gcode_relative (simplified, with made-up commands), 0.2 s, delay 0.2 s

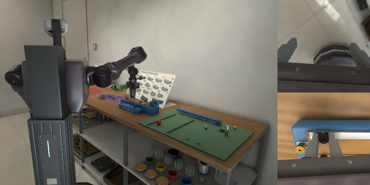R 543 -412 844, 0 0 -100, -68 -73 0, 20. L 554 185 648, 0 0 -100, 0 -100 0, 110. Base. Camera -956 -353 1237, 97 -7 -23, -7 -100 2

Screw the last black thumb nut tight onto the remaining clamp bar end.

T1 G91 G1 X0.1 Y0.7 Z-0.3 A0.1 B0.0 C6.0 S34.8
